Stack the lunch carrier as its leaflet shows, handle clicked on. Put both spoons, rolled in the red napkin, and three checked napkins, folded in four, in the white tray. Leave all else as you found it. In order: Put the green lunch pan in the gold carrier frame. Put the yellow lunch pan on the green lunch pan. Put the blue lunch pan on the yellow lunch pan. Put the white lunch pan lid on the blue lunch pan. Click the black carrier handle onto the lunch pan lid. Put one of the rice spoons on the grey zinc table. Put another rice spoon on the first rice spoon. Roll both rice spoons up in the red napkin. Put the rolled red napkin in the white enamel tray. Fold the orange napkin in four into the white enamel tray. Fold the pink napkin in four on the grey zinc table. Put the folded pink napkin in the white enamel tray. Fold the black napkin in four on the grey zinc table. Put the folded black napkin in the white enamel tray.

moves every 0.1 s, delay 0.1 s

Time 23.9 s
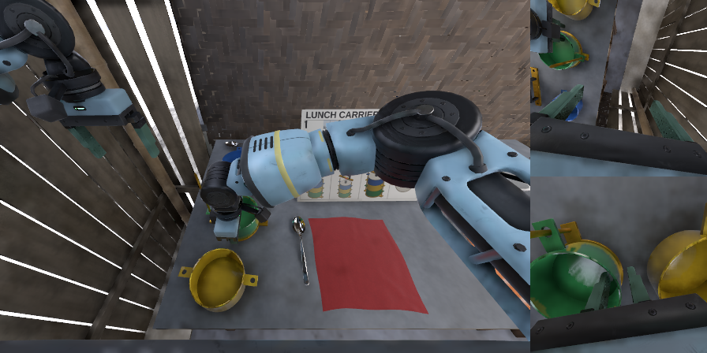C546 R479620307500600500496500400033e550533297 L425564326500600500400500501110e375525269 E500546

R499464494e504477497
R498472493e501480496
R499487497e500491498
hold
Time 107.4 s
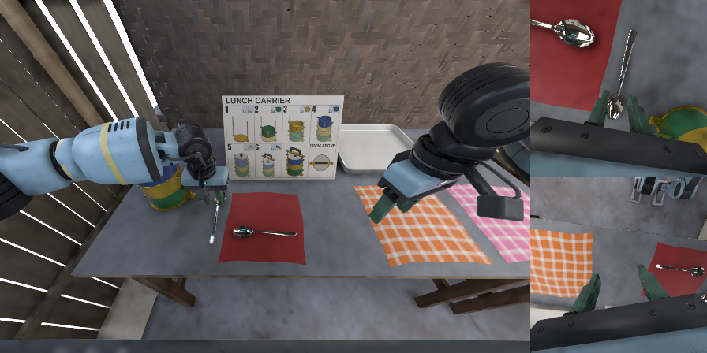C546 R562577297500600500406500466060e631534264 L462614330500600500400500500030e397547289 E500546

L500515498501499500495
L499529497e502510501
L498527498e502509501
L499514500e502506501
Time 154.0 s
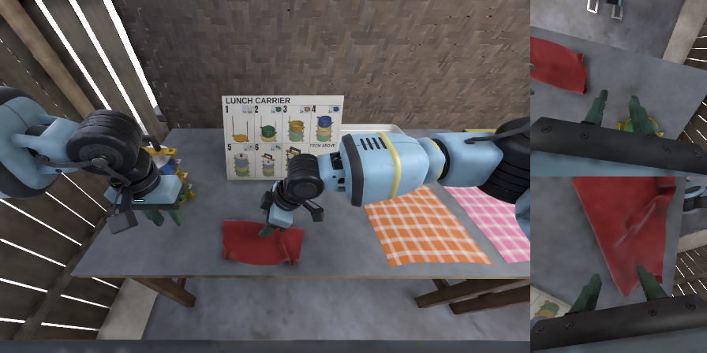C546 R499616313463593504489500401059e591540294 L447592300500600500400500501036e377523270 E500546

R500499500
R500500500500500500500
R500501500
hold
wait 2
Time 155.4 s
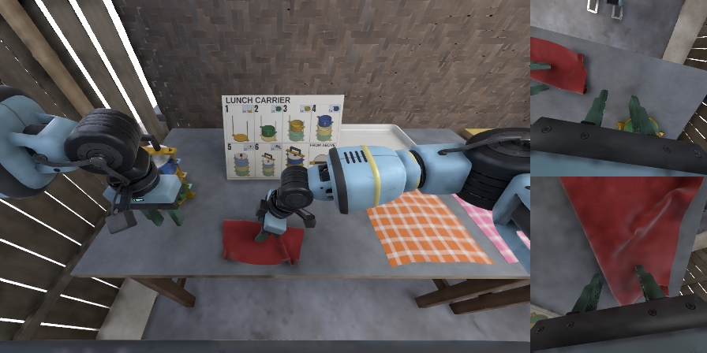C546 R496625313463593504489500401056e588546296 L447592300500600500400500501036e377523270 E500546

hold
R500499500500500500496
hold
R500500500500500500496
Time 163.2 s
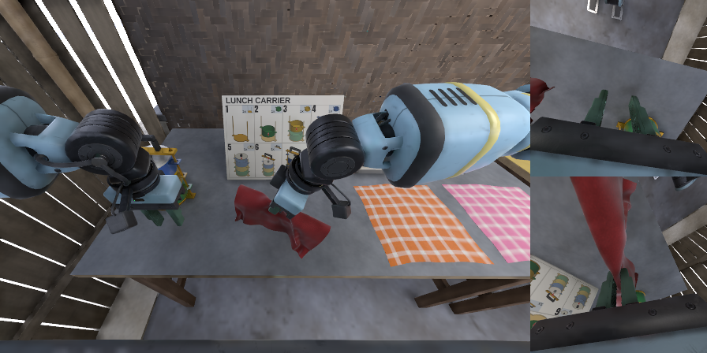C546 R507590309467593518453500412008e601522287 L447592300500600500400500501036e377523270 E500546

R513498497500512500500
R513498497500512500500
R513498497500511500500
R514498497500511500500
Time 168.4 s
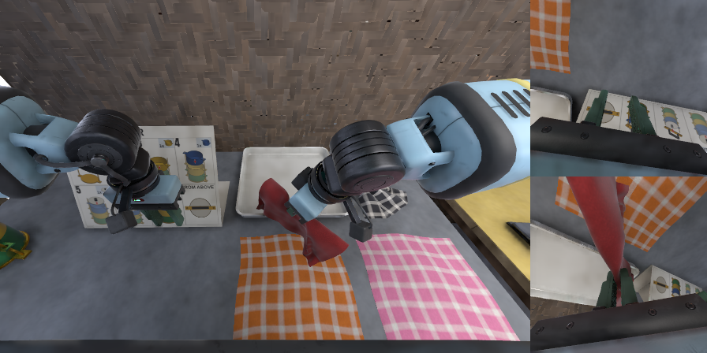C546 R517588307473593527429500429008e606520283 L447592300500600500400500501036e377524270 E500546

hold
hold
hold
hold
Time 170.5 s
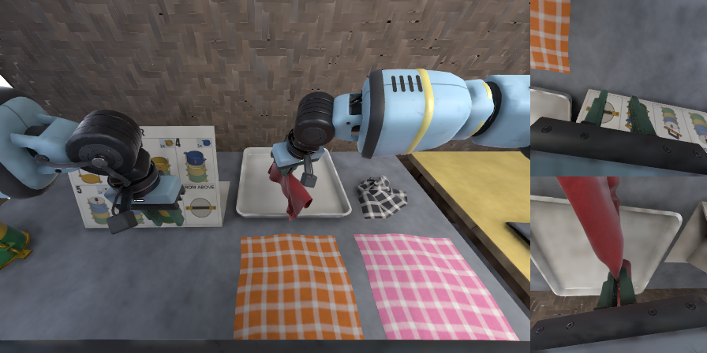C546 R516592342488593535405500469006e591524292 L447593300500600500400500501036e377524270 E500546

R498508527500510500500
R498507527500510500500
R498508527501510500500
R497508528501511500500
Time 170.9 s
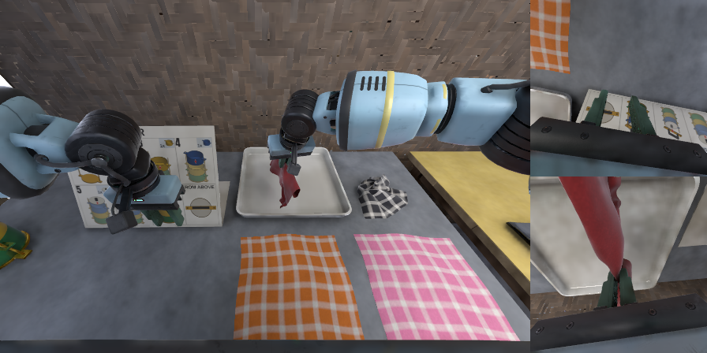C546 R515595354494593536401500484006e583527295 L447593300500600500400500501036e377523270 E500546

R497507528501511500500
R498507525500509500500
R499504515500506500500
R500501505
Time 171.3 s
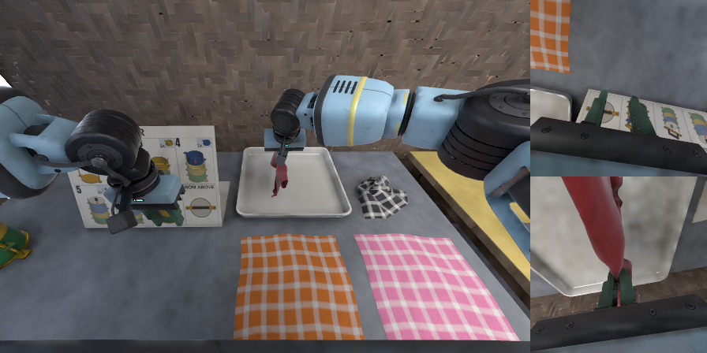C546 R514599366500593537400500500006e572533298 L447593300500600500400500501036e377523270 E500546

R500499501501500500500
R500499500501500500506
hold
hold
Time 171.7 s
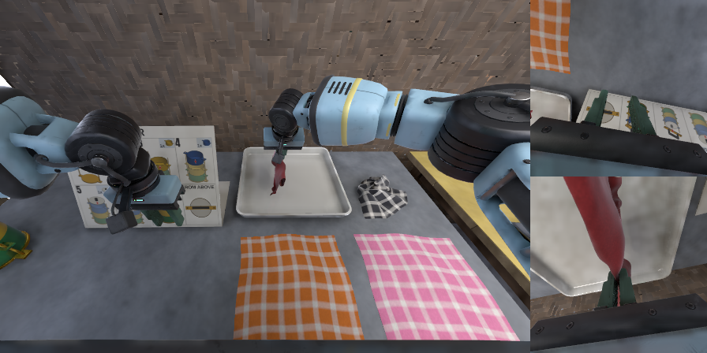C546 R514599367500593538400500501005e572533298 L447593300500600500400500501036e377524270 E500546

hold
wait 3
R502504500
R505509500e502500500
R506511500
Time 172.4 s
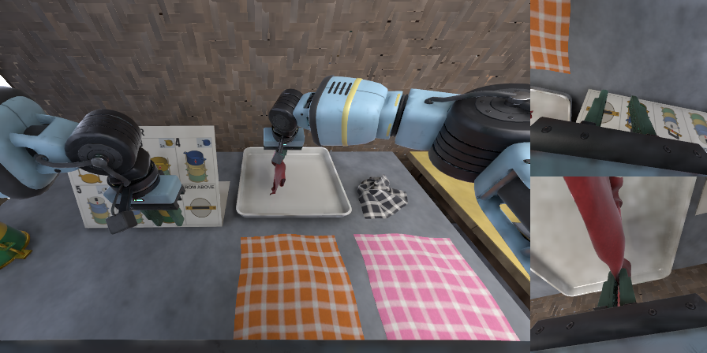C546 R514600367500593538400500501005e573533298 L447593300500600500400500501036e377524270 E500546

R505509500
R499509500500500501500
R492509500500500503500
R487508500500500503500
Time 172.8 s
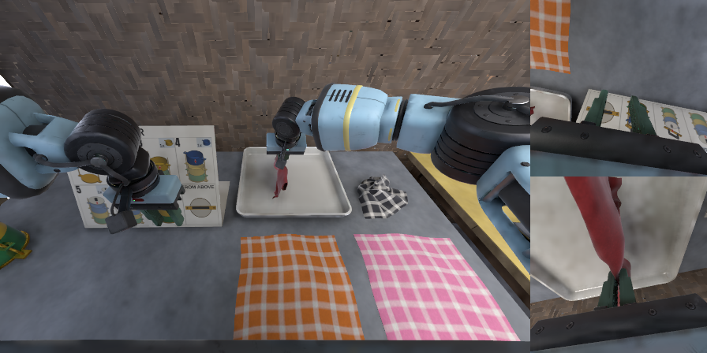C546 R515604367500593538400499501005e573534298 L447592300500600500400500501036e377523270 E500546

R487508500500500503500
R487507500500500503500
R488508500500500503500
R487509500500500504500
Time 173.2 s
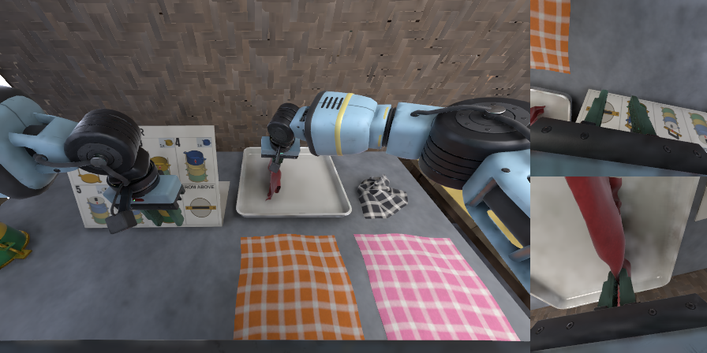C546 R509607367495593537400494501005e570538299 L447592300500600500400500501036e377523270 E500546

R486508500500500505500
R486508500501500505500
R486508500501499505500
R486509500500499505500
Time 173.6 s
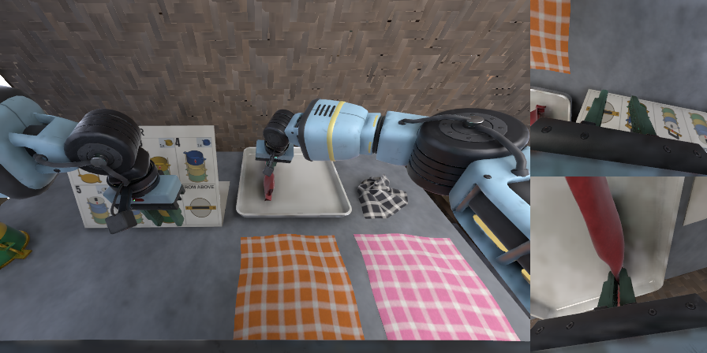C546 R504611367489592538401488501005e568542299 L447592300500600500400500501036e377523270 E500546

R486509500500500505500
R487508500500500505500
R488506500500500505500e496505500
R488506500500500505500e497504499
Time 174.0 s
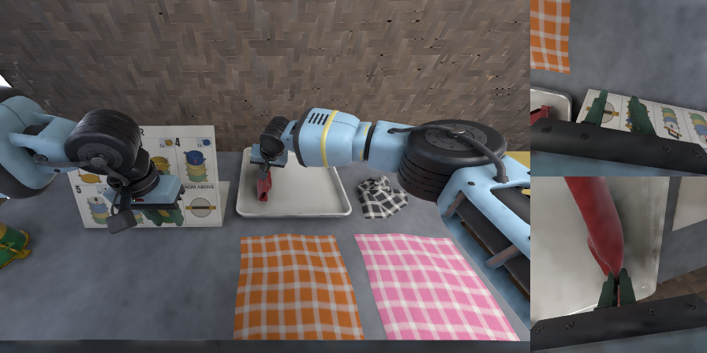C546 R498615367482591537402480500005e566546299 L447592300500600500400500501036e377523270 E500546

R488506500501500505500e496505500
R489506500500500506500
R489506500500500506500
R490505500500500507500
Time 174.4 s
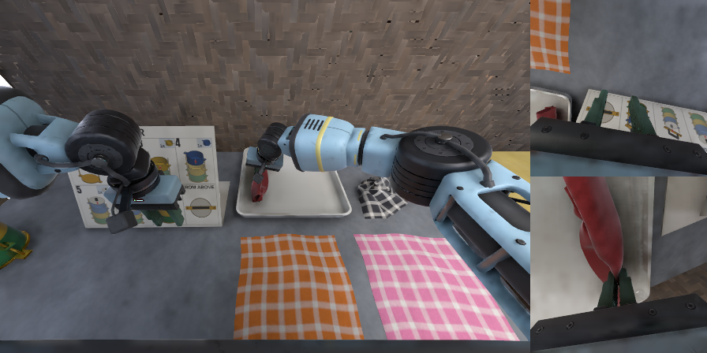C546 R493618367474589537404472500005e565549299 L447593300500600500400500501036e377524270 E500546

R491504500500500508500
R493505500500500508500
R493504501501500507500
R495502500500500505500
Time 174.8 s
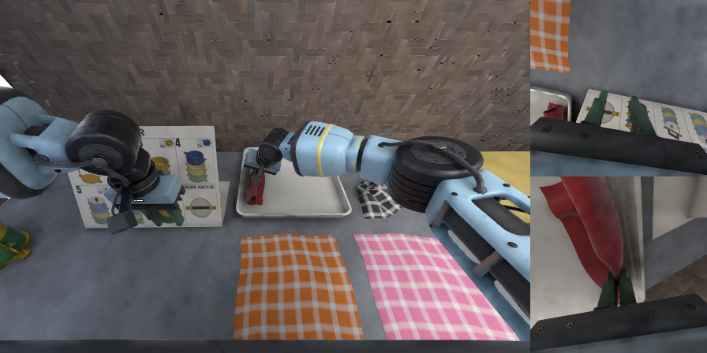C546 R489620367465586538408462500005e566553299 L447593300500600500400500501036e377524270 E500546

R498500500500500502500
hold
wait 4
R499500499
hold
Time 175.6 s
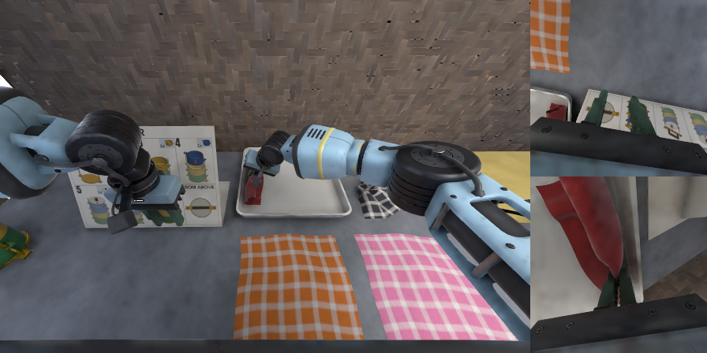C546 R488620367462585538409459500005e566553299 L447593300500600500400500501036e377524270 E500546

hold
hold
R502501500500500503500
R503502500500500507500
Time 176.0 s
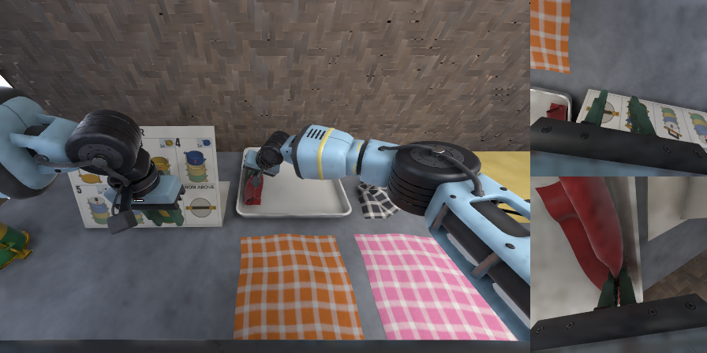C546 R488621367461584538409458500005e567554299 L447593300500600500400500501036e377524270 E500546

R504502500500500509500
R504502500500500509500
R503502500500500508500
R503503500500500508500
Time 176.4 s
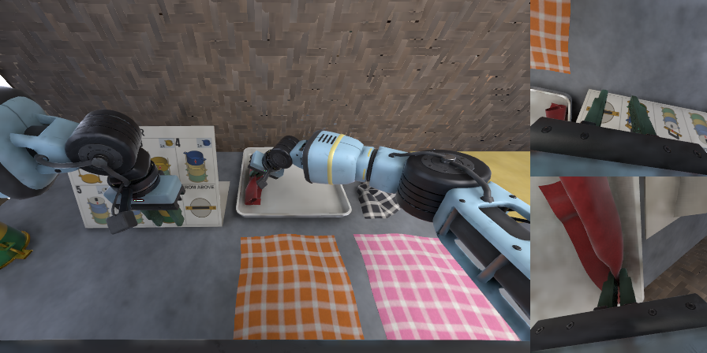C546 R489621367451578538416447500006e573558298 L447593300500600500400500501036e377524270 E500546

R504503500500500508500
R504502500499500509500
R504502500499500509500e511509497
R504502500500500508500
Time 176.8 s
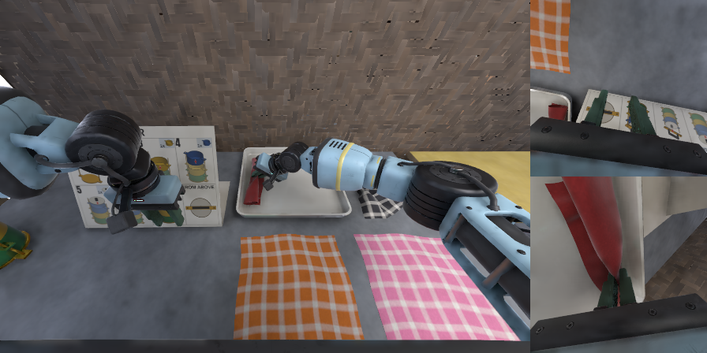C546 R491622367441571537423436501006e579562296 L447593300500600500400500501036e377524270 E500546

hold
hold
hold
hold
R502499500500500500514
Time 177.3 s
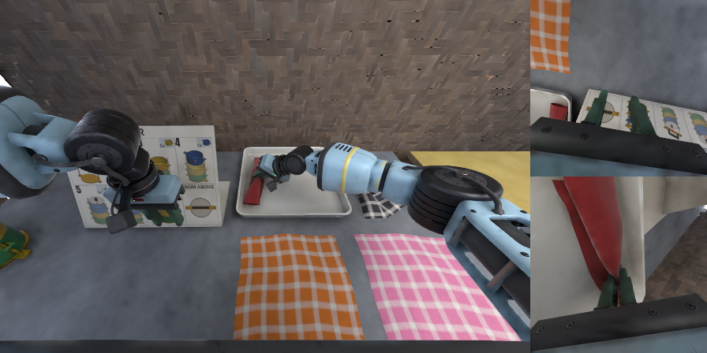C546 R492622367438569538425433500005e580563295 L447592300500600500400500501036e377523270 E500546

R503498500
hold
R502499500
R504497499
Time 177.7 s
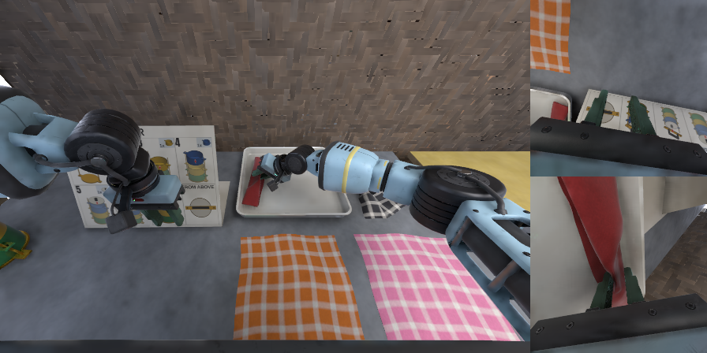C546 R492622367438569538425433500020e581563295 L447592300500600500400500501036e377523270 E500546

R506495497
R507495496
R507495497
R507495497
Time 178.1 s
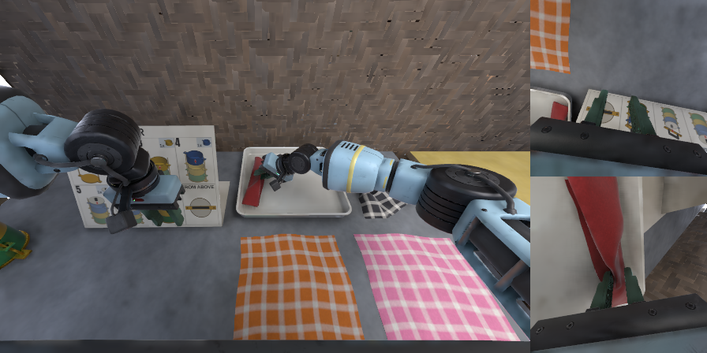C546 R495620366438569538425433500019e585561295 L447592300500600500400500501036e377523270 E500546

R506494497500500500503
R507495496
R507494496500500500504
R509489494500500497500
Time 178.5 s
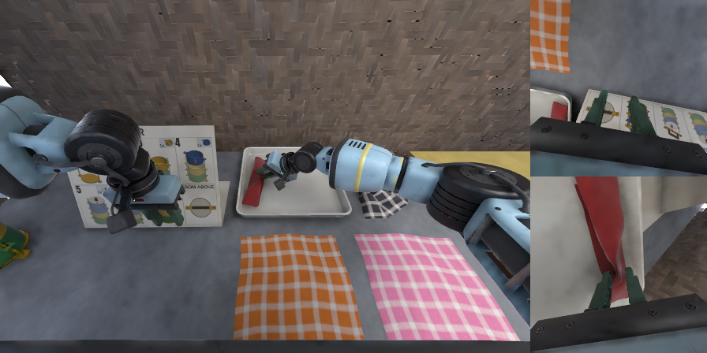C546 R498618364438569538425433500024e589560294 L447592300500600500400500501036e377523270 E500546

R511482493500500494503
R512478492500500493500
R512480491499500492500e507475500
R512480491500500492500
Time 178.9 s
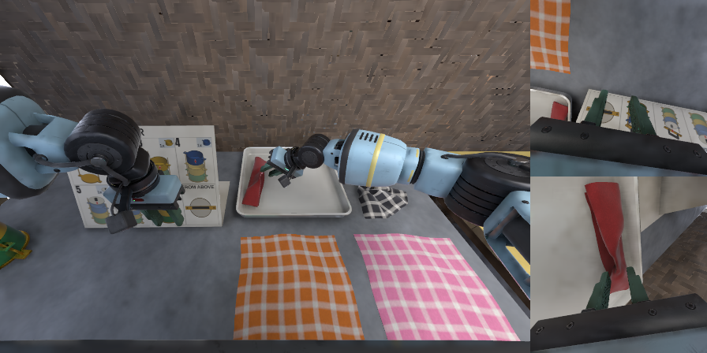C546 R503610361444574538420440500027e593551293 L447592300500600500400500501036e377523270 E500546

R511481491500500493500
R507489494499500495500
R502495498500500498503
R500500500
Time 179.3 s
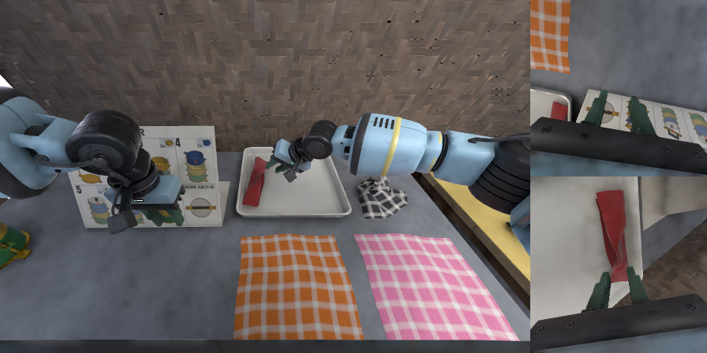C546 R506604358451579538415447501027e595545293 L447593300500600500400500501036e377524270 E500546

hold
hold
hold
R504497492499493497500
R510494483498487494500
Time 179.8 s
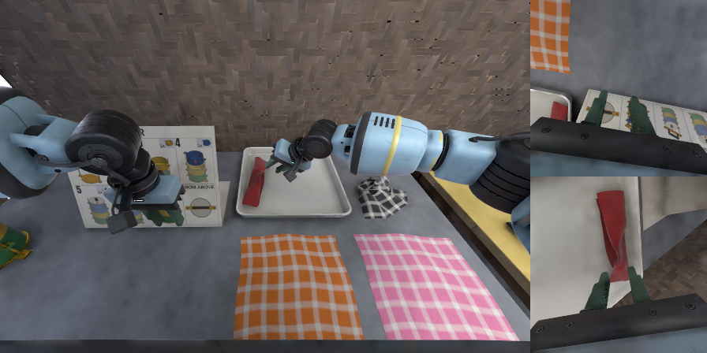C546 R507604358451579537415447500030e596545293 L447593300500600500400500501036e377524270 E500546

R513492479498485492500
R513493479499485492503
R512494480499485493500
R513494480498485493500e508491496
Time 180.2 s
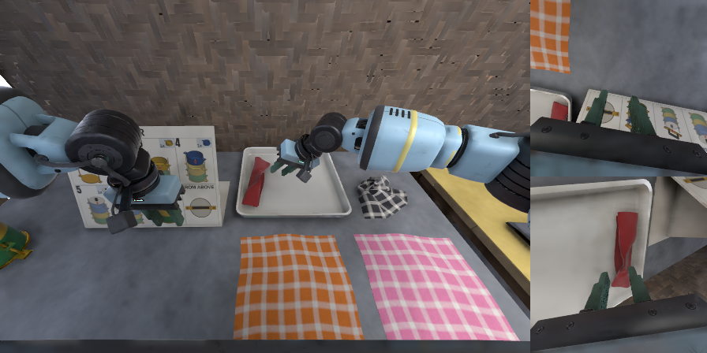C546 R511601351453584527412456484033e599543291 L447593300500600500400500501036e377524270 E500546

R513493479498485492500
R513493479498484492500
R513493480498484492500
R514494480498485492503
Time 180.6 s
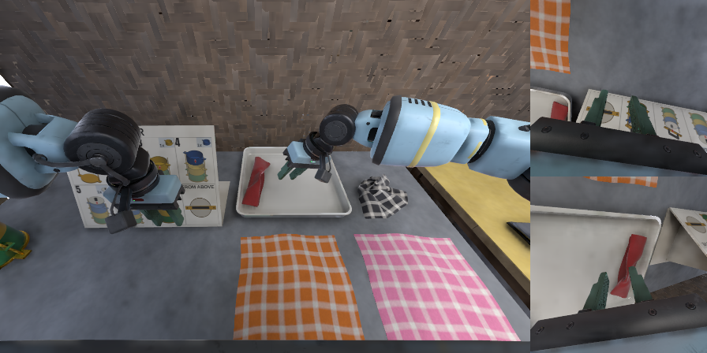C546 R517598341458590513414466462033e603539289 L447592300500600500400500501036e377523270 E500546

R513494480498485492500
R512495480499485493500
R510497481500485493500
R509500481501484494500e502493498
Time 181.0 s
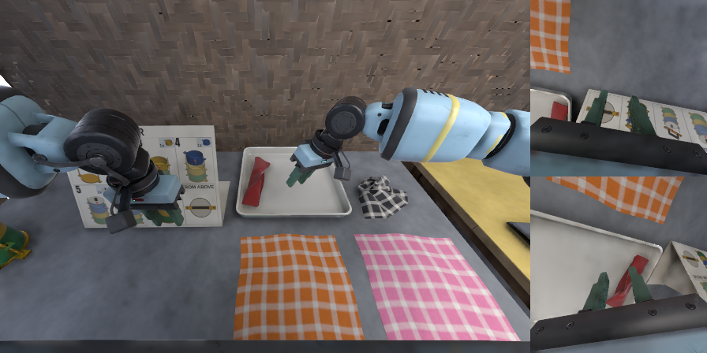C546 R523595332467594503421474444036e606536287 L447592300500600500400500501036e377523270 E500546

R507501482502484494500
R507502481502484495500
R507503481502484495500
R507503482502484494500
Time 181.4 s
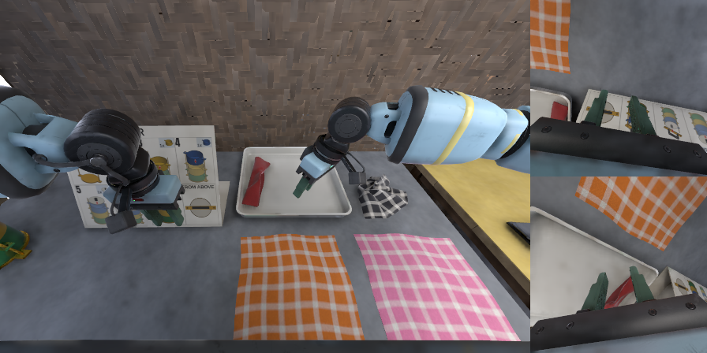C546 R526596324475597499435482426036e607534286 L447592300500600500400500501036e377523270 E500546

R506502482502484494500
R506502482502484495500
R507502482503483495500
R507502482503483495500e501493498
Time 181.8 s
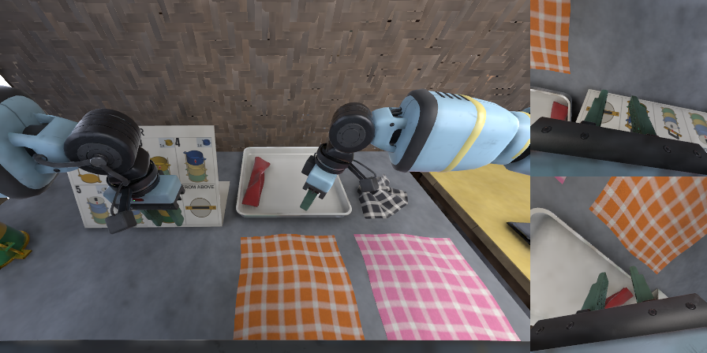C546 R529597316483599497454489412036e609534285 L447592300500600500400500501036e377523270 E500546

R506502482502484494500
R506502482502484494500
R506502482502484495500
R507503482502484495500
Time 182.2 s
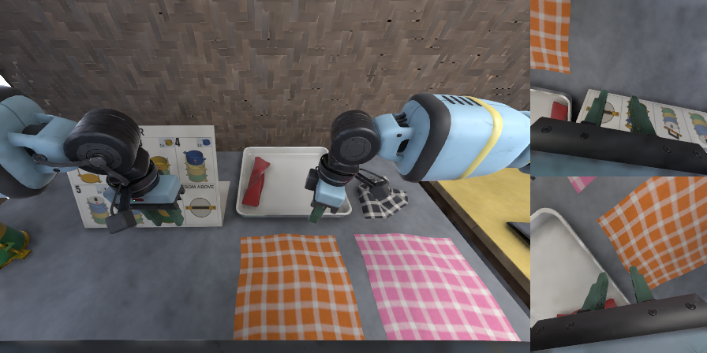C546 R532597308492600498476496403036e609531284 L447592300500600500400500501036e377523270 E500546

R507503482502484494500
R506502484502485495500
R504501490501490497500
hold
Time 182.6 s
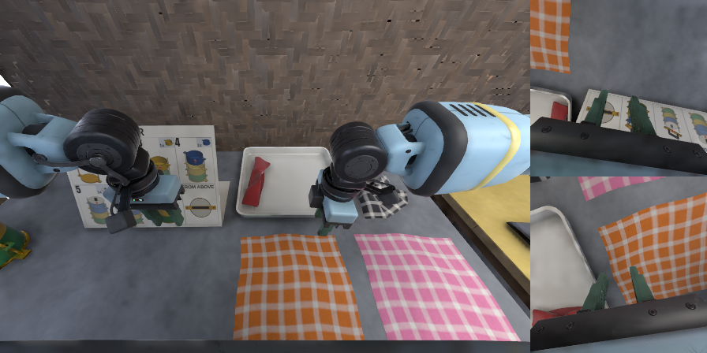C546 R534598302499600500496500400036e609531284 L447592300500600500400500501036e377523270 E500546

hold
hold
B497498500
B489492500
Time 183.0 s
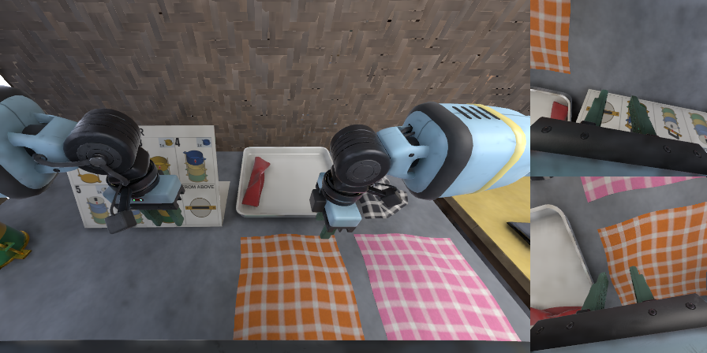C546 R535598301500600500500500400036e610531284 L447592300500600500400500501036e377523269 E500546

B477484500
R502499497 B467476501
B461471501
B460470501
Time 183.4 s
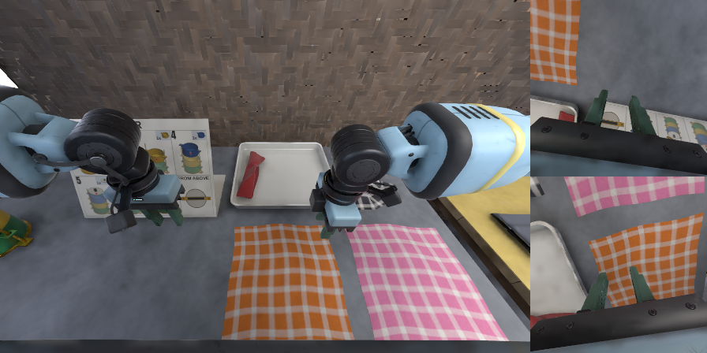C546 R534598301500600500500500400036e609531284 L447592300500600500400500501036e377523270 E500546

B463473500
B470479500
B481486500
hold
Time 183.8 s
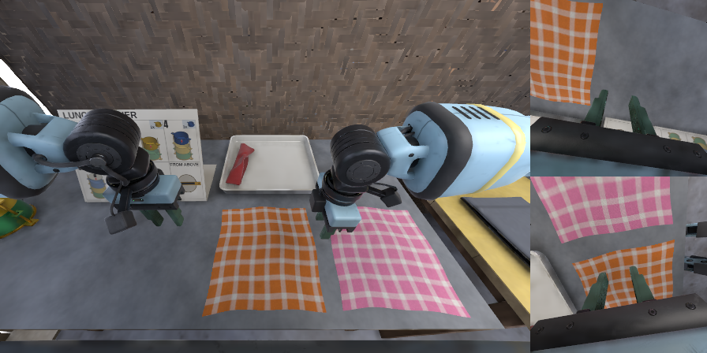C546 R534598301499600500500500400036e609531285 L446592300500600500400500501036e376524271 E500546

hold
hold
hold
hold
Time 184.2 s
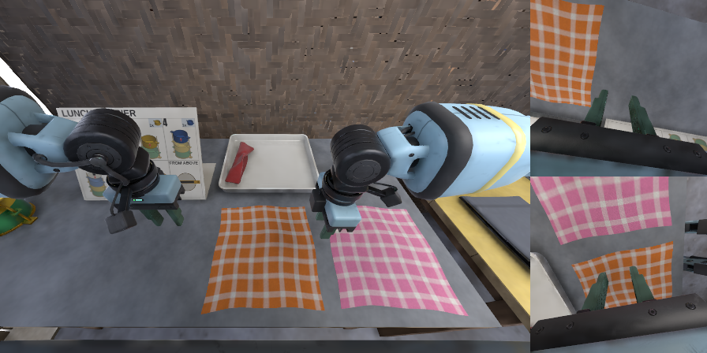C546 R534598301500600500499500400036e610531284 L447592300500600500400500501036e377523269 E500546

hold
hold
hold
hold
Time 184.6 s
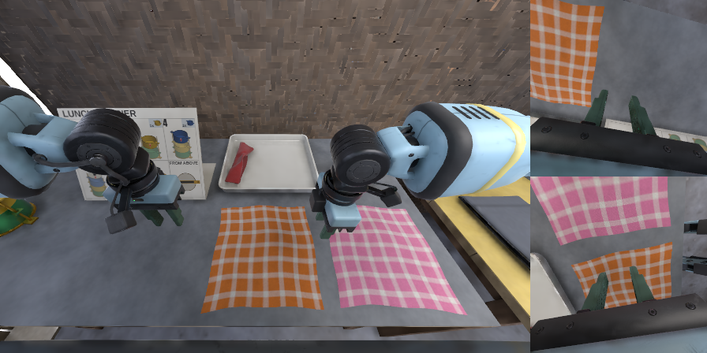C546 R534598301500600500500500400036e609531284 L447592300500600500400500501036e377523270 E500546

hold
hold
L502500499499499499500
L506500497498498497500
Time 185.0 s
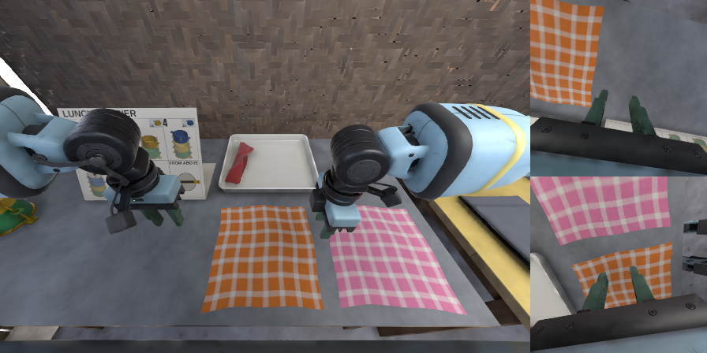C546 R534598301500600500500500400036e609531284 L447592300501600499400501500036e377523270 E500546

L511500495497497495500
L514500493496495493500e502499501
L518500490494493492500e501498501
L522499489492491490500e502499502
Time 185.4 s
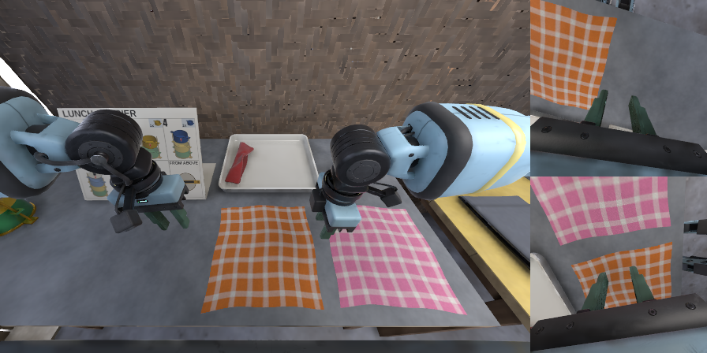C546 R534598301500600500500500400036e609531284 L453592297510599493401510492036e377523270 E500546

L526497488491490488500e503501503
L530494487490488487500e502502503
L533491486488486486500e504501504
L535489486485484485500e504501504
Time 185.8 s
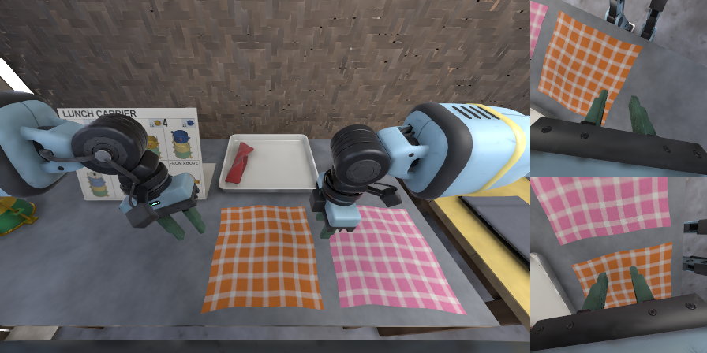C546 R534598301500600500500500400036e609531284 L465590291530594482407525472036e379524272 E500546

L537486488483482484500e504501504
L539482490482479484500e504502504
L540477493480477484500e504501504
L540474497477476484500e504503505
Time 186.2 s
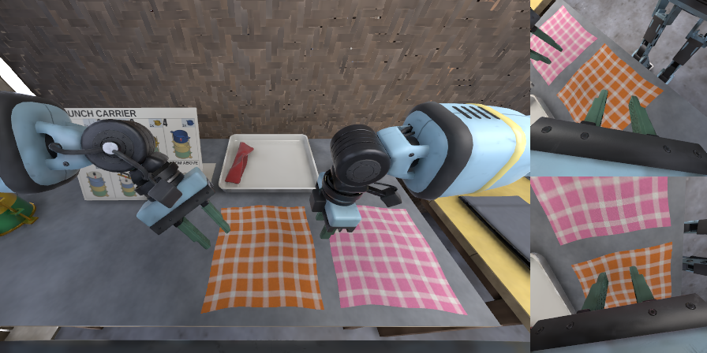C546 R534598301500600500500500400036e609531284 L482582287557578473427532439036e380523274 E500546

L540471502475474484500e504502505
L538470508473472485500e504503505
L535469514471470485500e504501504
L532471521469469486500e504503505
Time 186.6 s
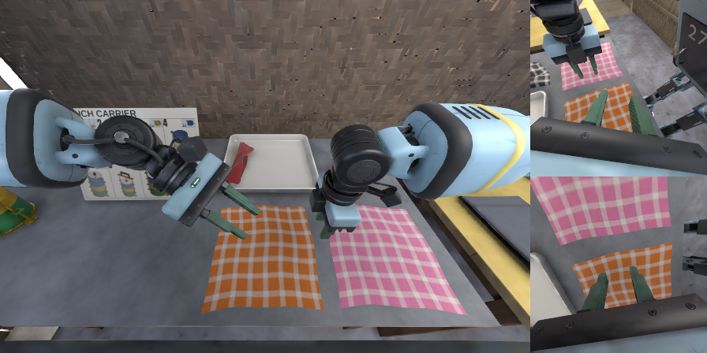C546 R534598301500600500500500400036e609531284 L498570289582552476465512407036e383524276 E500546

L527473527467469487500e505505506
L522477533465468488500e506504506
L517481539464467489500e504503505
L511488542464466490500e505503505
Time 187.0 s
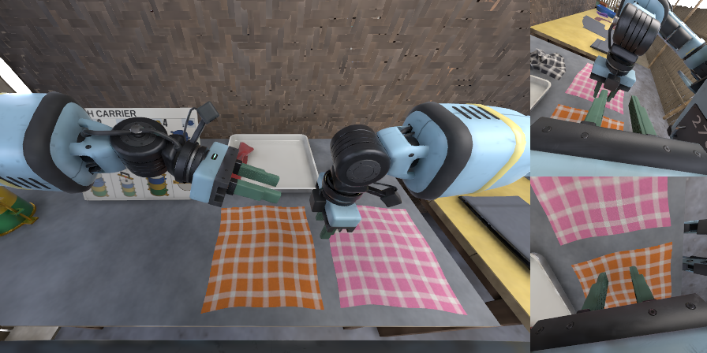C546 R534598301500600500500500400036e609530284 L507561301594532494504472404036e385524278 E500546

L505495543463466491500
L499504543463466492500
L494510541463467493500
L489517538464467495500e505503505
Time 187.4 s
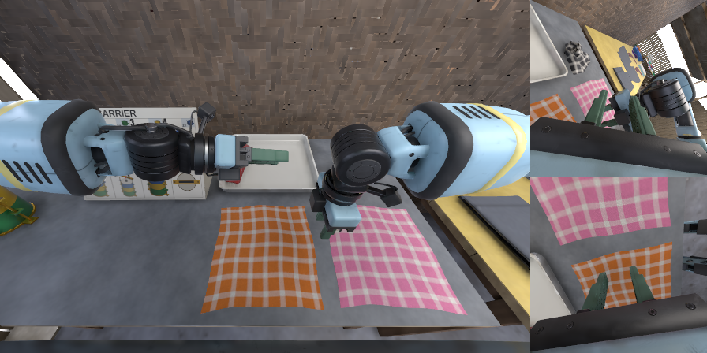C546 R534598301500600500500500400036e609531284 L509560321591528530539422452036e388526281 E500546

L484523532465467497500e506504505
L481527524466468498500e504503504
L477531517467468500500e505502504
L475532509469470502500e503502503
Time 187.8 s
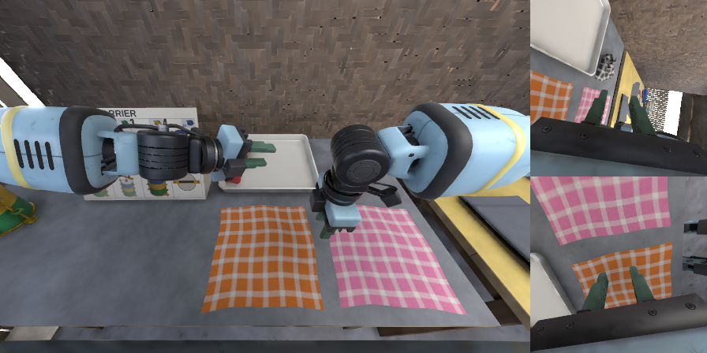C546 R534598301500600500500500400036e609531284 L501572332572547551545412517036e390527282 E500546

L474533501470472503500e503503503
L474532493471474505500e503503503
L474529487473476506500e505501503
L475528481475478507500e504502503
